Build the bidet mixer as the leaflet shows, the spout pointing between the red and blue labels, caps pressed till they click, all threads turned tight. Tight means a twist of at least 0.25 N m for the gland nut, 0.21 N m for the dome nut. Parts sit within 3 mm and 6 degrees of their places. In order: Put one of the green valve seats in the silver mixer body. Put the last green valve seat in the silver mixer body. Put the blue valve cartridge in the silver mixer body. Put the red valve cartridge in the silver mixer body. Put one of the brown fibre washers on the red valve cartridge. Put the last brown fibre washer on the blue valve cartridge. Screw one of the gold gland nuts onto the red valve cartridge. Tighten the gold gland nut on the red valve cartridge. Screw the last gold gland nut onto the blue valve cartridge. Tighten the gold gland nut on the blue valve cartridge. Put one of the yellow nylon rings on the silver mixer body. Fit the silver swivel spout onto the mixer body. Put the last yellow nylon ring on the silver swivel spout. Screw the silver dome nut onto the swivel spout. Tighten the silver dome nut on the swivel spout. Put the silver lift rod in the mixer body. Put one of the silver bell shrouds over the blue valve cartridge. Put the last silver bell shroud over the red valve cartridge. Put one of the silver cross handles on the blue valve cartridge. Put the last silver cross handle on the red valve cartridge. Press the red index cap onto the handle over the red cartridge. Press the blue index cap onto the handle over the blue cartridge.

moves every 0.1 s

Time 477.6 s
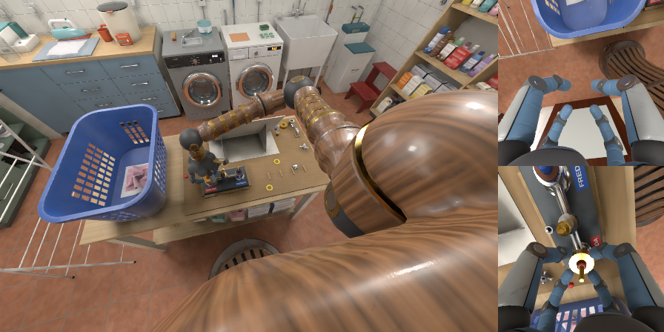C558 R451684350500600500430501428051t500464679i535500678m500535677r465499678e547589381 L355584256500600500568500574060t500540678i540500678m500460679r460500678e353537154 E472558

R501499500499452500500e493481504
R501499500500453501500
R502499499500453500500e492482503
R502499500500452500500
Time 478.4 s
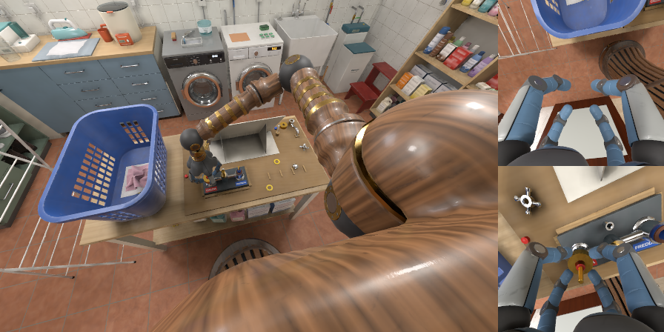C558 R451684350500600500565500424051t500464679i535500678m500534677r464499679e541574383 L355584256500600500568500574060t500540678i540500678m500460679r460500678e353537154 E472558

R501503500500462500500e492492500
R501502499500473500500
R501500499500487500500
hold
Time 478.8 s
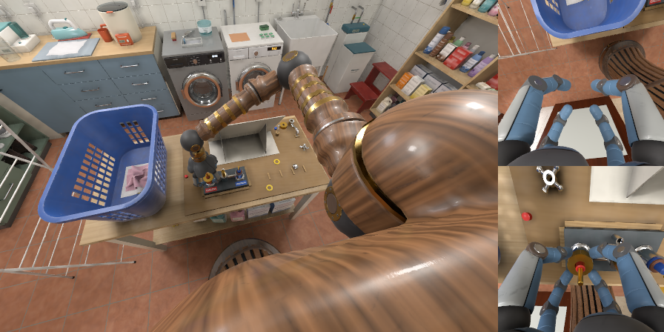C558 R451685350500600500587500450052t500464679i536499678m500535678r463499679e539571383 L355584256500600500568500574060t500540678i540500678m500460679r460500678e353537154 E472558

Rt500499500i501500501m500501500
hold
Ri501501501
Rm500501501
R500500499
hold
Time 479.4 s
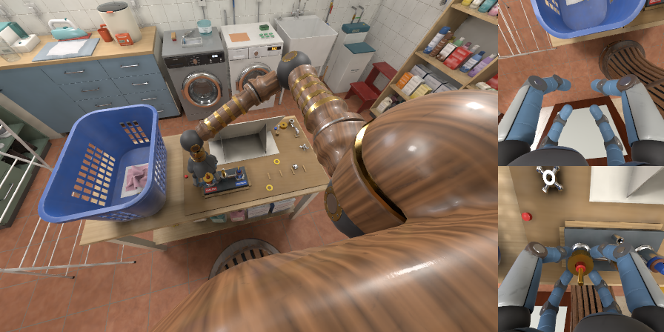C558 R450686350500600500586500450054t500463679i537500679m500537679r463499679e539571383 L355584256500600500568500574060t500540678i540500678m500460679r460500678e353537154 E472558

hold
hold
R502499500500502501500t500505500i495500500m500494500r504501500
R502498500500504501500
R501499499500505500500t500505500i494500500m500494500r504500500
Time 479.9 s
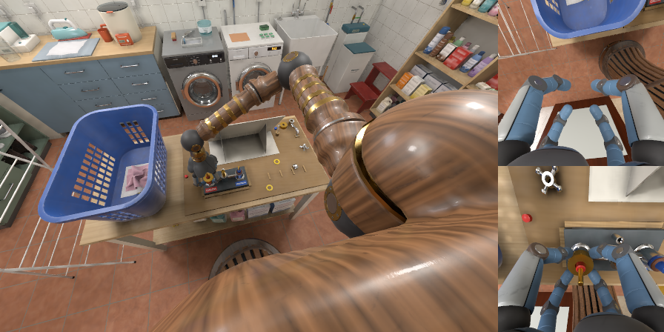C558 R450685350499600500585501447048t500466679i534500679m500534680r465500679e540571383 L355584256500600500568500574060t500540678i540500678m500460679r460500678e353537154 E472558

R501499499500507500500t500500499i494500500m500499500r499500500
R501499499500517500500t500505498i494500498m500493497r506500498e501504500
R501500499500528500500t500512495i484500492m499483492r516500493
R501500499500537500500t500518492i476501487m499474487r526499488e503512499
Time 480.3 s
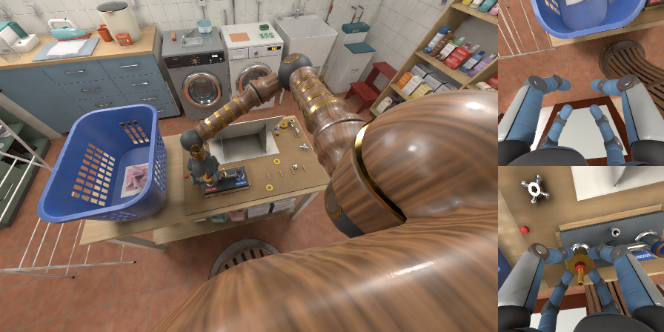C558 R450685350500600500573500431046t500467679i532500680m501533680r465501679e540573383 L355584256500600500568500574060t500540678i540500678m500460679r460500678e353537154 E472558

R501500499500542500500t500519491i474501485m498472485r527499486
R501499499500543500500t500518491e504515498
R501499499500544500500
R501499499500544501500i475503486m496472485e506515498
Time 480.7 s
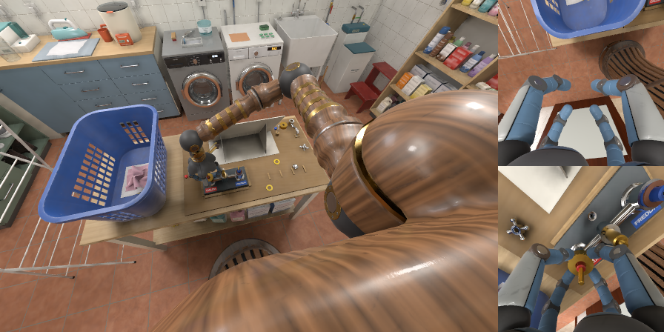C558 R450686350501600500509500400044t500468678i531499679m503532679r467501678e542580382 L355584256500600500568500574060t500540678i540500678m500460679r460500678e353537154 E472558

R501499500500542502500m495473486r525498488
R501499500500531501500
R501499500500520500500
R501499500500516500500
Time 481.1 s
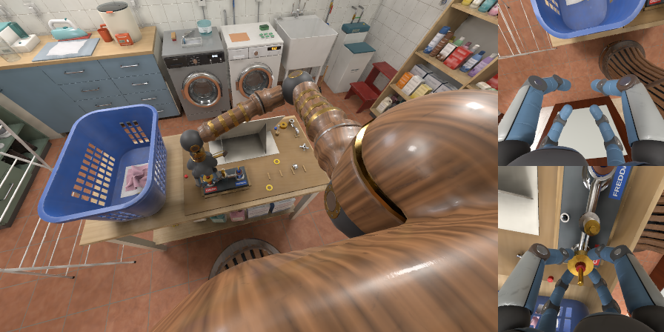C558 R450685350500600500461500408044t500469678i531500678m502532679r467500679e545585382 L355584256500600500568500574060t500540678i540500678m500460679r460500678e353537154 E472558

R501499500500515500500t500517492i475501487m495473486r526499487
R501499500500514500500
R501499500500515500500e500504499
R501499500500523500500
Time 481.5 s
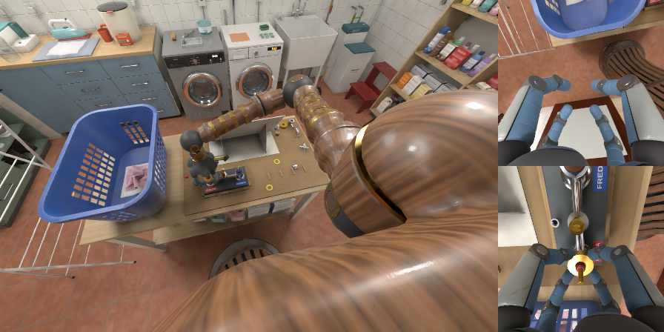C558 R450685350500600500440500420044t500468678i531501678m501532679r467500679e546588381 L355584256500600500568500574060t500540678i540500678m500460679r460500678e353537154 E472558

R501499500500531500500
R501499500500534500500m494473486r526500487e503515496
R501499501500534500500
R501499501500535500500e503514496
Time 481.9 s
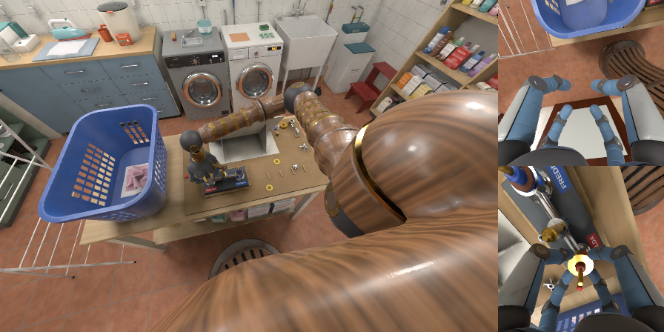C558 R450685350501600500412501453044t500468678i531501678m501532679r467500679e548595379 L355584256500600500568500574060t500540678i540500678m500460679r460500678e353537154 E472558

R501499501500535500500
R502499501501534500500
R502499501501535501500
R502500501500535501500e505515494
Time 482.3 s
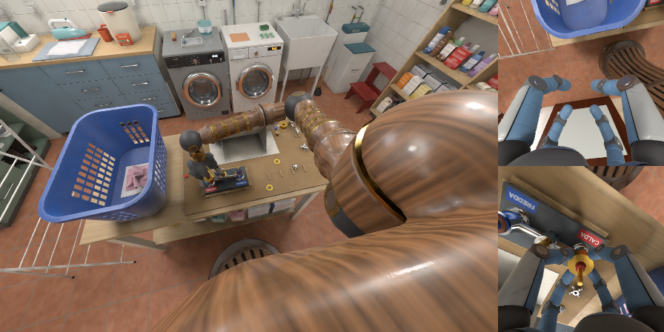C558 R450685350501600500401501512044t500468678i531500678m501532679r467500678e550602377 L355584256500600500568500574060t500540678i540500678m500460679r460500678e353536154 E472558

R502499501500535501500
R502499500500535500500
R502500500500535500500
R502500500501535500500i474503486m494473485r525497487e501517492
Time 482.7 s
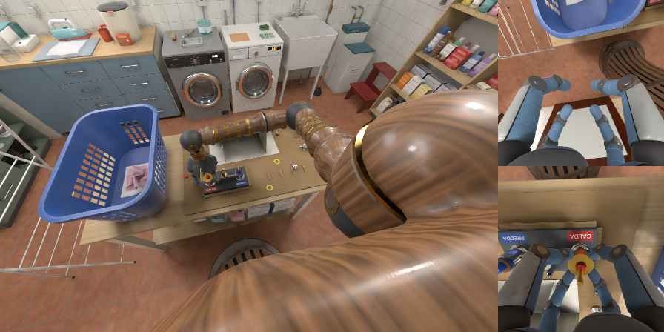C558 R450686350500600499421501561043t500469678i531498678m501532679r468503678e552610373 L355584256500600500568500574060t500540678i540500678m500460679r460500678e353537154 E472558

R502499500501533500500
R502500500500525500500i474507487m491473486r524494488
R502500500500517500500i475510486r524492487
R502500500500514500500
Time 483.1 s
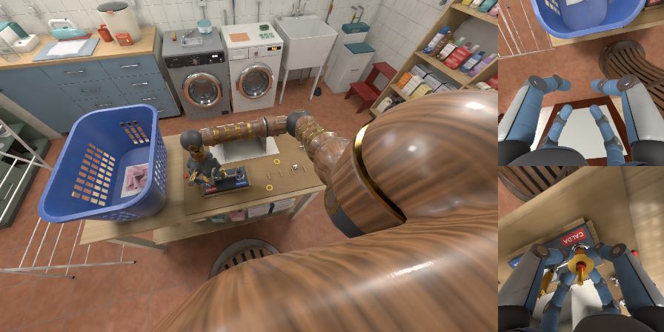C558 R450685350500600500449501586043t500469678i531495678m503531678r469505678e552615370 L355584256500600500568500574060t500540678i540500678m500460679r460500678e353537154 E472558

R502500500500513500500i475512486m490474486r524491488e499505497
R501499500500496500500
Ri475513486m488473486r523489488
hold
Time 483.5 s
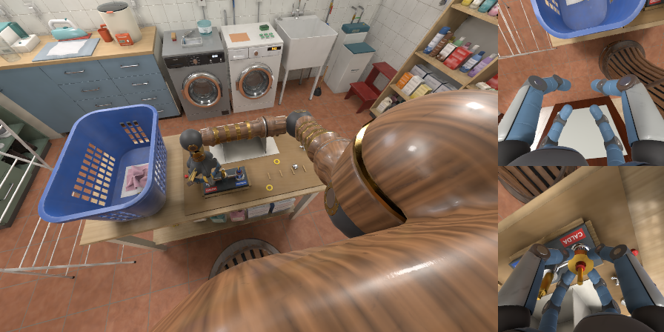C558 R450685350500600499449501586043t500469678i530499678m500531678r468502678e552615371 L355584256500600500568500574060t500540678i540500678m500460679r460500678e353537154 E472558

R502500500
hold
Rt500510495i485504493m496484492r515496493
R502501500t500502499i497500499m499497499r503499499
Rt500499500i501500500m500501500r499500500
Rt500499500i501500500m499501500r499500500
R502500499t500498500i501501500m499502500r498499500
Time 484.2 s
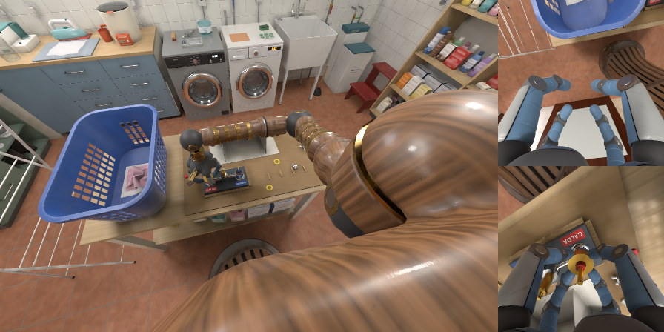C558 R450685350500600499449501586047t500467679i533500678m501533679r466502678e552615371 L355584256500600500568500574060t500540678i540500678m500460679r460500678e353537154 E472558

R502498499t500498500i502501500m499502500r498499500
R502492500t500493500i508501500m499508500r492499500
R501482500t500491500i511500500m500510499r492499500
R501470499t500493500m500508500
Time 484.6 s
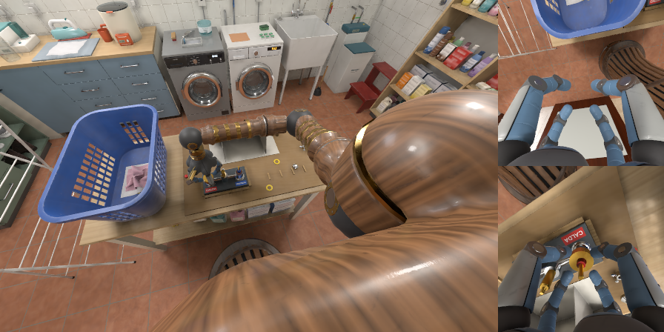C558 R450681350500600499450501586060t500460679i539501678m500540679r460501678e552614371 L355584256500600500568500574060t500540678i540500678m500460679r460500678e353537154 E472558

R502456499i505500500m500504500
R505446504500497500500i501500500e498475512
R513445512500492500500r499499500e507468514
R522449520500487500500e518467513
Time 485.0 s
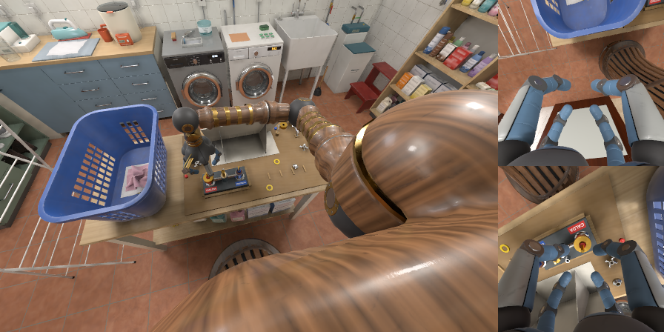C558 R453660352500600500445500584067t500457679i544500678m500543679r457501678e554604376 L355584256500600500568500574060t500540678i540500678m500460679r460500678e353537154 E472558

R530455528500483500500e528468510
R535460533499481499500e533469507
R537465536499480499500
R538468537500480500500
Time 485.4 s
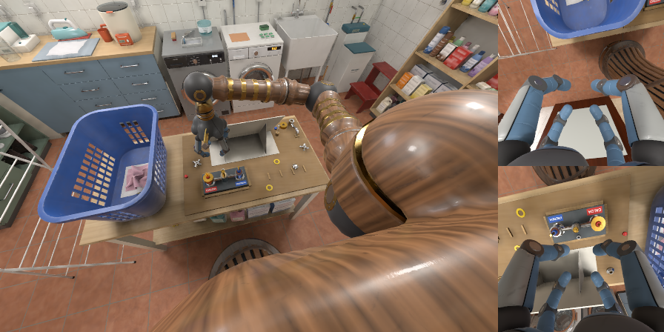C558 R467641366500600500424500565067t500457679i544500678m500543679r457500678e569591379 L355584256500600500568500574060t500540678i540500678m500460679r460500678e353537154 E472558

R539470537500480500500
R540472537500480499500e535477496
R540474538501481499500e533476495
R541477539501481500500e533482492
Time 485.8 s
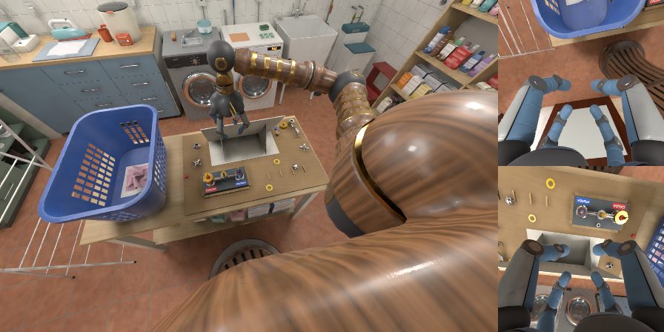C558 R482630381500600499409500542067t500457679i544500678m500543679r457500678e586581376 L355584256500600500568500574060t500540678i540500678m500460679r460500678e353537154 E472558

R542482541500480500500e532488490
R544489542500480499500e530481490
R544496542500480499500e534459489
R543503541501480500500e531461488
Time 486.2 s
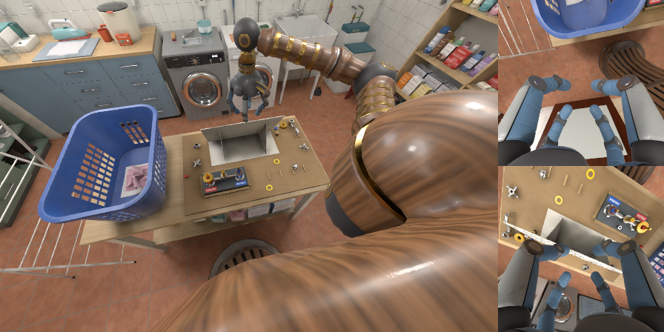C558 R503624402500600499400500508067t500457679i544500678m500543679r457500678e601570371 L354584256500600500568500574060t500540678i540500678m500460679r460500678e352537154 E472558

R543510541501481500500e523489488
R542518539501481500500e518507489
R539526538501480500500e515511490
R537532536501480500500e511514492
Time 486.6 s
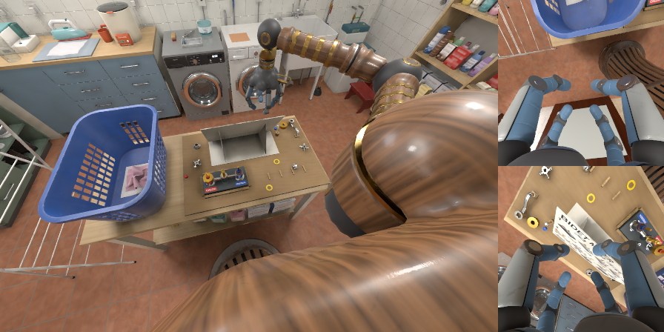C558 R521632420500600499403500477067t500457679i544500678m500543679r457500678e610569366 L354584256500600500568500574060t500540678i540500678m500460679r460500678e352537154 E472558

R535535534501480500500e507515494
R534539532501480500500e503518496
R533540532501481500500e500521497
R532540531501481500500e497524498
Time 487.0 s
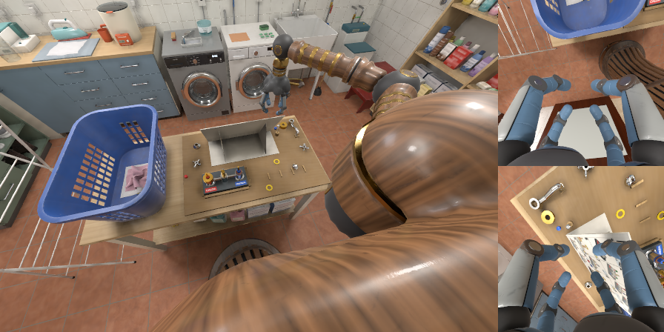C558 R537648435499600498414499449067t500457679i544500678m500543679r457500678e612576363 L354584256500600500568500574060t500540678i540500678m500460679r460500678e352537154 E472558

R532540531502480500500
R531541530502480499500
R530543529502480499500
R528545528501480500500
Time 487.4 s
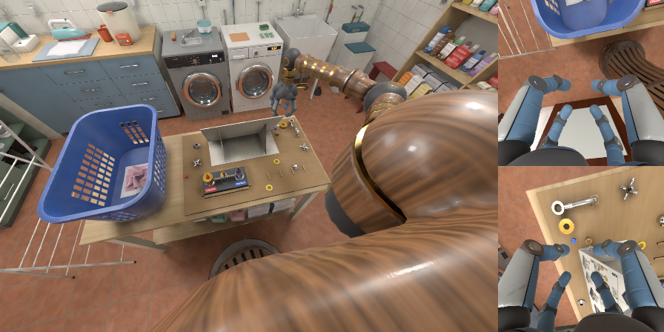C558 R551666449500600499434499425067t500457679i544500678m500543679r457500678e609585363 L354584256500600500568500574060t500540678i540500678m500460679r460500678e352537154 E472558

R526548525501481500500e481518507
R521550521502483500500e480519506
R514548515502488499500e479522504
R507543507502493499500e481521504
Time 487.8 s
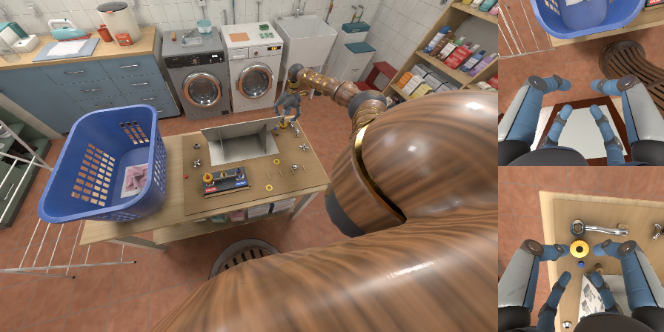C558 R561685459499600498453498412067t500457679i544500678m500543679r457500678e601593366 L354584256500600500568500574060t500540678i540500678m500460679r460500678e352537153 E472558

R502531502
R499519499
R498508498
hold
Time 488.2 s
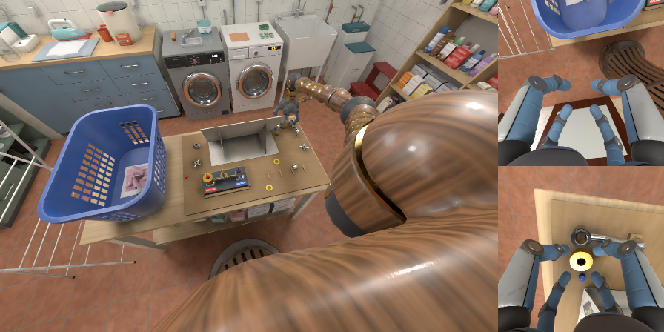C558 R563697460500600500457500410067t500457679i544500678m500543679r457500678e598598366 L354584256500600500568500574060t500540678i540500678m500460679r460500678e352537153 E472558

R499500499500500500500
R500500499
hold
hold
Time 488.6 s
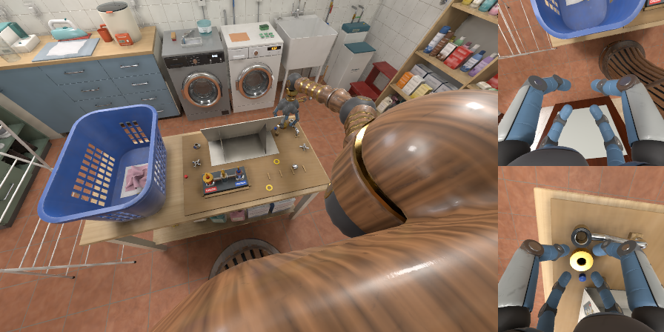C558 R562697460500600500457500410067t500457679i544500678m500543679r457500678e597598366 L354584256500600500568500574060t500540678i540500678m500460679r460500678e352537153 E472558

hold
R499498498
hold
R500499499
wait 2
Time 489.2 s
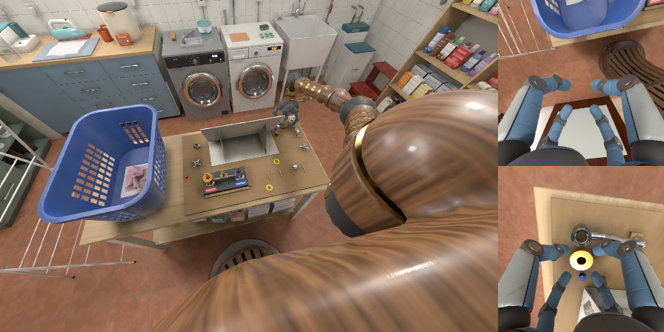C558 R562697460500600500457500410067t500457679i544500678m500543679r457500678e597598366 L354584256500600500568500574060t500540678i540500678m500460679r460500678e352537154 E472558

R500504499t500502500i499500500m500499500r501500500
R500510498t500505500i496500500m500495500r504500500
R500510498
R500507499t500505500i496500500m500495500r504500500
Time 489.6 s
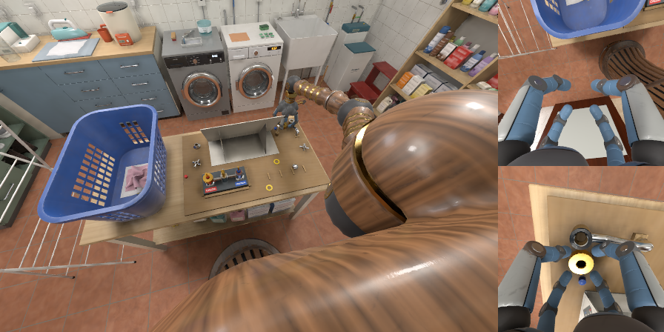C558 R562701460500600499457499410058t500461679i541500678m500540679r460500678e596600366 L354584256500600500568500574060t500540678i540500678m500460679r460500678e352537153 E472558

R500504499t500505500i496500500m500495500r504500500
Rt500505500i496500500m500495500r504500500
Rt500505500i496500500m500495500r504500500
Rt500505500i496500500m500495500r504500500
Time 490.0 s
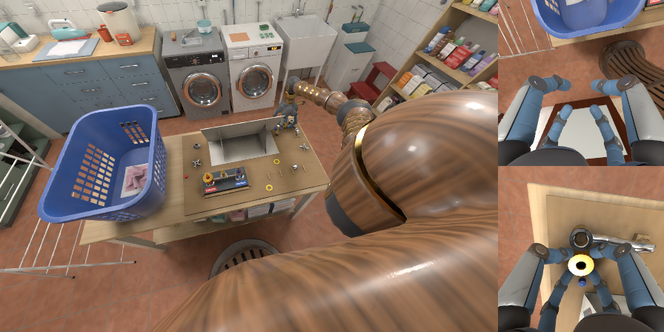C558 R562702460500600500457500410048t500467679i536500678m500535679r464500679e596601366 L354584256500600500568500574060t500540678i540500678m500460679r460500678e352537154 E472558

Rt500505500i496500500m500501500r504500500
Rt500499500i496500501m500501500r504500501
Ri496500500r499500500
Rt500499499i499500500
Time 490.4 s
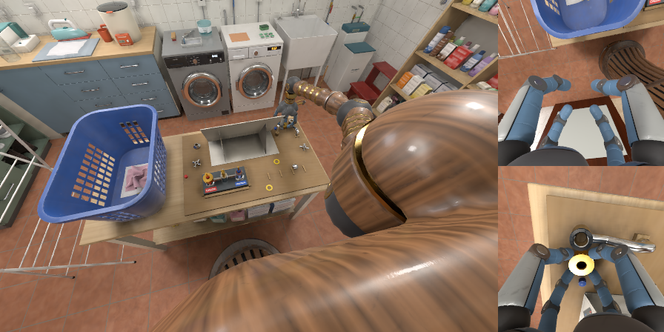C558 R562702460500600500457500410049t500467679i533500679m500536679r465500679e596601366 L354584256500600500568500574060t500540678i540500678m500460679r460500678e352537154 E472558

R500498499t500507498i494500497m500492497r507500497
R500495499t500512496i488500494m500485494r515500494
R500487499t500514495i483500492m500481492r520500492
R500478498500499500500t500513494m500482492
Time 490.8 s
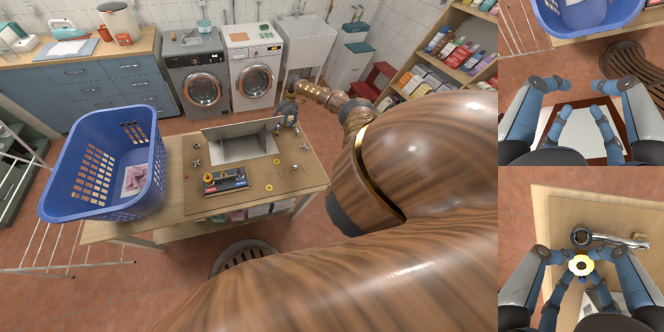C558 R562698460500600500457500410044t500470679i531500678m500534679r467500678e597600366 L354584256500600500568500574060t500540678i540500678m500460679r460500678e352537153 E472558

R498463495500497500500e513481500
R495450491500495500500e519474498
R491444485500489500500e520472498
R487445480499484500500e518472497
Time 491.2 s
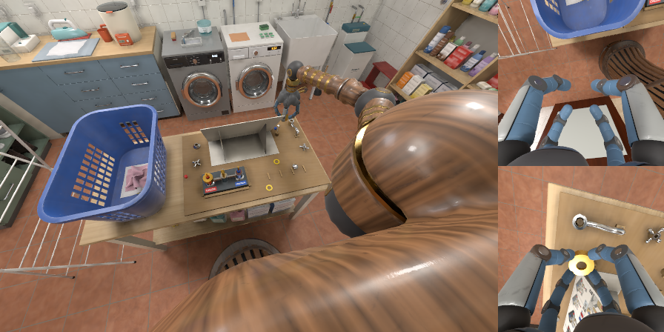C558 R558677455501600501469501405044t500470679i531500678m500534679r468500678e606589364 L354584256500600500568500574060t500540678i540500678m500460679r460500678e352537153 E472558

R483447476499482501500e517474496
R480449472499481501500
R479451469499480500500
R477453467499480500500
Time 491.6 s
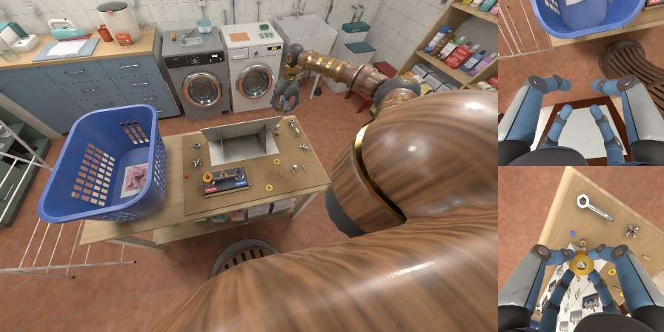C558 R550655443501600501498501400044t500470679i531500678m500534679r468501678e614578361 L354584256500600500568500574060t500540678i540500678m500460679r460500678e352537154 E472558

R476455465498480501500e508475498
R476456465498481500500
R475457463499481500500
R473459462499480501500
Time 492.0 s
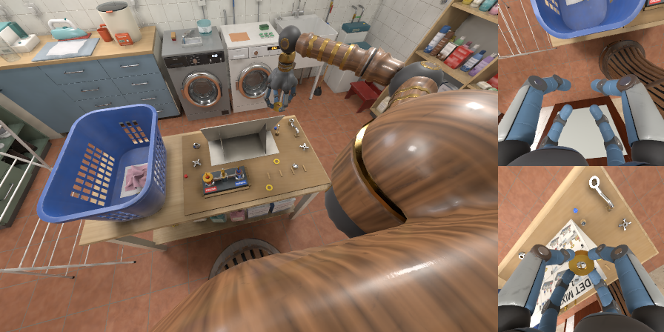C558 R538636427501600501528501404044t500470679i531500678m500534679r468501678e618567360 L354583256500600500568500574060t500540678i540500678m500460679r460500678e352536154 E472558

R471465459498480501500e497483503
R470471456498481500500e494484505
R467480453499481500500e494490505
R466489452499480500500e491496507
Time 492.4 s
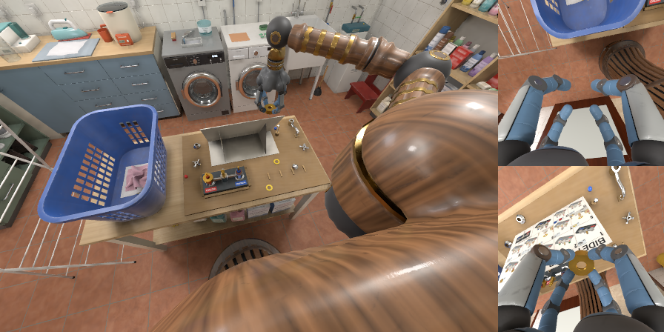C558 R524625408501600501555501417044t500470679i531500678m500534679r468501678e618561361 L354584256500600500568500574060t500540678i540500678m500460679r460500678e352537154 E472558

R466500451499480501500e487503509
R466510452499481501500e486508510
R468520454498481500500e483514512
R469527455498480500500e480518513
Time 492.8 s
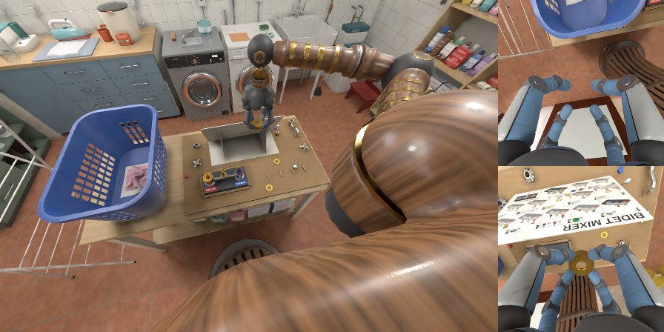C558 R510632387501600500577500437044t500470679i531500678m500534679r468501678e612564365 L354584256500600500568500574060t500540678i540500678m500460679r460500678e352537154 E472558

R470531457499480501500e480519512
R472534459499481501500e477521512
R474535461499482500500e476523512
R475535463500482501500e474522511
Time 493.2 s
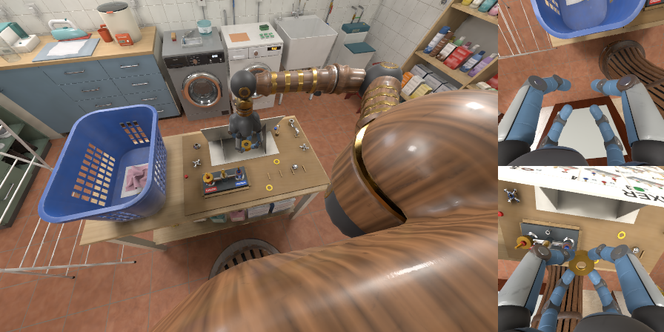C558 R498646372501600500591499459044t500470679i531500678m500534679r468501678e602573370 L354584256500600500568500574060t500540678i540500678m500460679r460500678e352537154 E472558

R479533468500484501500
R484529475500487500500i484501493r517499492
R489525482499490501500
R493521487499494501500
